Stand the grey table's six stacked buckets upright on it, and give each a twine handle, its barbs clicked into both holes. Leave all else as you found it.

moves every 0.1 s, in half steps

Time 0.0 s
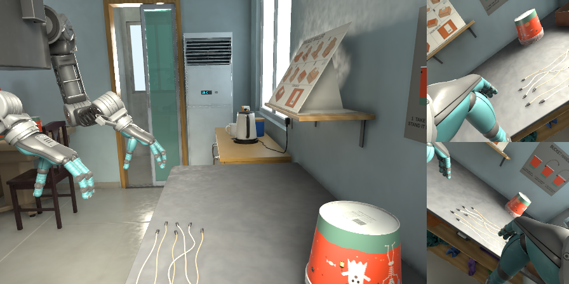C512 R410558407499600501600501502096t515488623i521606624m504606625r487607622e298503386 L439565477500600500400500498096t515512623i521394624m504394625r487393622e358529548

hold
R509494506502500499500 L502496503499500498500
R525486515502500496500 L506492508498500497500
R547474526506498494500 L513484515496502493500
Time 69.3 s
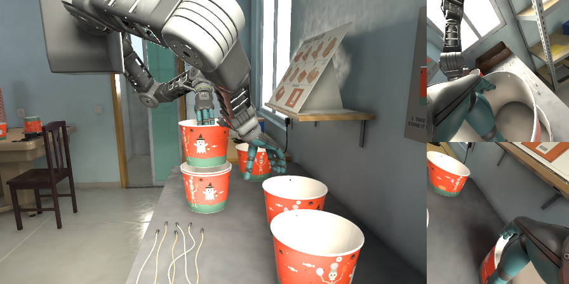C512 R529570464500600500586500551096t515487623i521606624m504607626r487607622e494481371 L486541501500600500488500599096t512522619i524382619m504373619r485375613e426513589

R417490570501542502500e517556561 L497478567500468500500
R428482561501546502500 L497498589500456500500
R436478555500550500500 L499506602501450502500
R437478553498548501500 L500506604501450502500
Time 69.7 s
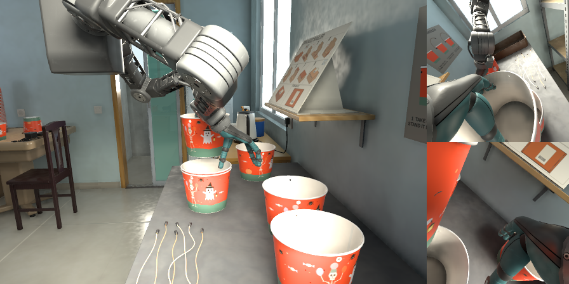C512 R513566478500600501598500519096t515487623i521606624m504607626r487607622e497493385 L485538518500600500459500591096t512522619i524382619m504373619r485375613e412507600

R431482559498538501500e507552592 L501512601500450500500
R421488565498526501500e501550598 L501522598502450499500
R414496573e491550600 L500534597502450499500
R412500574498504501500e483544596 L502546593500450500500
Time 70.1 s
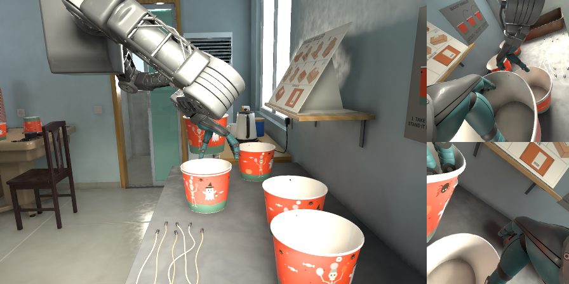C512 R499563490500600500600500498096t515487623i521606624m504607626r487607622e496505405 L485542537500600500431500572096t512522619i524382619m504373619r485375613e395496608

R429502560e483532579 L503554590500450500500
R452502540 L503556590502450499500
R476500518 L505556589502448499500
L505556589502448499500e464502490
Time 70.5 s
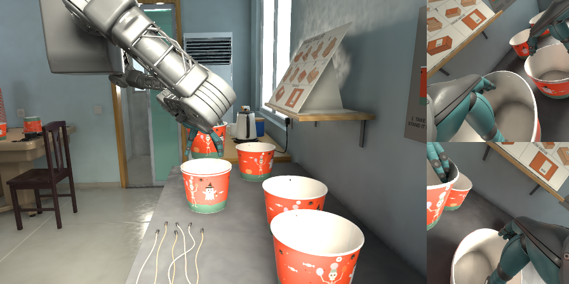C512 R485563502500600500600500497096t515487623i521606624m504607626r487607622e493510418 L486555560499600500407499536096t512522619i524382619m504373619r485375613e385491610

L505556589502450499500e467516484
L503556590502450499500
L503556590500450500500
L505556589500450500500
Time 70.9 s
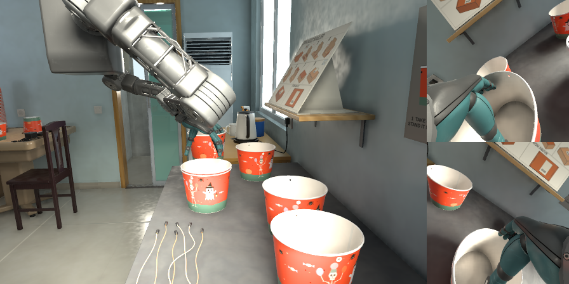C512 R485563502500600500600500498096t515487623i521606624m504607626r487607622e493510418 L487567580500600499400500499096t512522619i524382619m504373619r485375613e379495606

L504556584502450499500
L503556575503454501500
L501552552501466502500
L504542527502480499500
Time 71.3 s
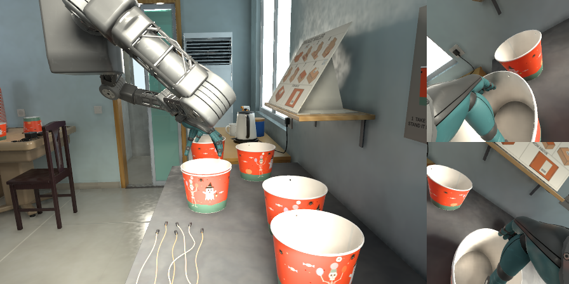C512 R485563502500600500600500498096t515487623i521606624m504607626r487607622e493510418 L488579595500600499406499467096t512522619i524382619m504373619r485375613e378505599

L502528511502490499500
L499518503
hold
hold
